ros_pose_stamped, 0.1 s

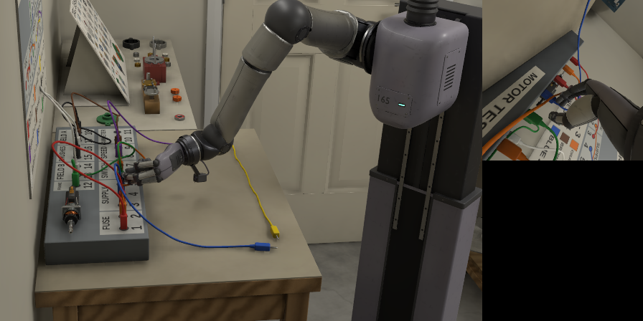R 579 -330 970, 57 -79 -22, 82 58 2, 19, tips 13 23 105, 17 54 105, 5 56 105, -9 34 56. Base. Camera 1588 753 1700, -71 -56 -42, -64 77 5
pose: {position: {x: 0.5790, y: -0.3298, z: 0.9698}, orientation: {x: 0.366, y: 0.691, z: -0.280, w: 0.557}}
gripper: {position: 0.0192}
thumb: {thumb_x: 0.0127, thumb_y: 0.0232, thumb_z: 0.1046}
index: {index_x: 0.0172, index_y: 0.0543, index_z: 0.1047}
middle: {middle_x: 0.0055, middle_y: 0.0557, middle_z: 0.1050}
ring: {ring_x: -0.0086, ring_y: 0.0336, ring_z: 0.0556}
base: {forward: 0.0000, left: 0.0000, turn_left: 0.000}

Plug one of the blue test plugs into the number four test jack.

pose: {position: {x: 0.5778, y: -0.3306, z: 0.9734}, orientation: {x: 0.365, y: 0.698, z: -0.283, w: 0.547}}
gripper: {position: 0.0201}
thumb: {thumb_x: 0.0126, thumb_y: 0.0234, thumb_z: 0.1045}
index: {index_x: 0.0204, index_y: 0.0573, index_z: 0.1058}
middle: {middle_x: 0.0059, middle_y: 0.0558, middle_z: 0.1056}
ring: {ring_x: -0.0088, ring_y: 0.0335, ring_z: 0.0557}
base: {forward: -0.0001, left: 0.0000, turn_left: 0.000}
